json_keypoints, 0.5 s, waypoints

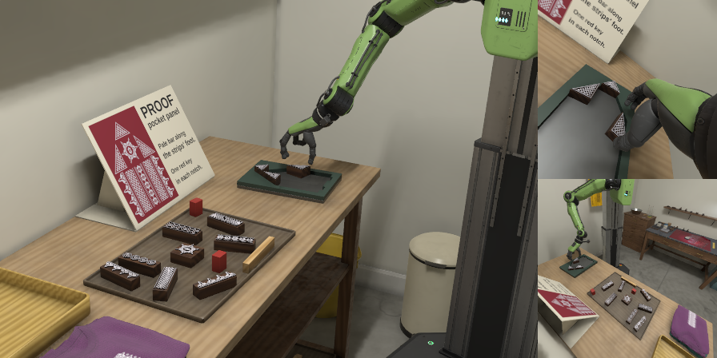R 169 -573 71, -2 -5 -100, 23 -97 4, 68, tips 15 6 124, 24 88 125, 6 88 126, -10 40 66. Base. Camera 1789 696 854, -70 -60 -39, -66 75 3
{"arm": {"points": [171.5, -567.8, 191.0, 158.8, -530.9, 69.4, 179.3, -616.0, 73.0], "thumb": [15.1, 5.7, 124.3], "index": [23.7, 88.5, 125.4], "middle": [6.4, 88.3, 125.6], "ring": [-9.9, 40.5, 65.6]}, "base": [0.0, 0.0, 0.000]}

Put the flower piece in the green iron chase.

{"arm": {"points": [199.4, -571.6, 224.5, 216.8, -538.5, 102.8, 221.3, -623.2, 110.2], "thumb": [15.1, 6.7, 124.3], "index": [23.7, 86.5, 125.4], "middle": [6.5, 87.3, 125.6], "ring": [-9.9, 40.5, 65.7]}, "base": [-0.1, 0.0, 0.000]}
